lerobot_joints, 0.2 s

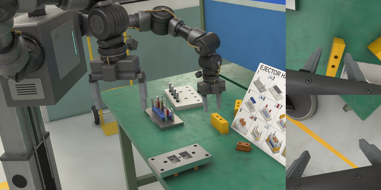R joints 150 51 -136 123 -76 31 -111, 411 -390 1221, 0 0 -100, 99 -13 0, 110. L joints 87 22 -115 61 -65 10 67, 625 280 909, -1 0 -100, 90 43 -1, 50. Torso joints 835. Base. Camera 646 -1220 1568, -19 91 -36, 98 16 -11
{"right_j1.pos": 149.7, "right_j2.pos": 51.1, "right_j3.pos": -135.9, "right_j4.pos": 122.9, "right_j5.pos": -75.9, "right_j6.pos": 30.7, "right_j7.pos": -111.5, "right_grip.pos": 100, "left_j1.pos": 86.6, "left_j2.pos": 22.2, "left_j3.pos": -115.1, "left_j4.pos": 61.4, "left_j5.pos": -65.3, "left_j6.pos": 9.7, "left_j7.pos": 67.2, "left_grip.pos": 46, "t1.pos": 835.0, "forward.pos": 0.0, "left.pos": 0.0, "turn_left.pos": 0.0}

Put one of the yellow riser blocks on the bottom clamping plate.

{"right_j1.pos": 149.7, "right_j2.pos": 51.1, "right_j3.pos": -135.8, "right_j4.pos": 123.1, "right_j5.pos": -75.8, "right_j6.pos": 30.8, "right_j7.pos": -111.2, "right_grip.pos": 100, "left_j1.pos": 85.7, "left_j2.pos": 18.5, "left_j3.pos": -116.1, "left_j4.pos": 54.5, "left_j5.pos": -65.0, "left_j6.pos": 12.0, "left_j7.pos": 64.7, "left_grip.pos": 46, "t1.pos": 835.0, "forward.pos": 0.0, "left.pos": 0.0, "turn_left.pos": 0.0}
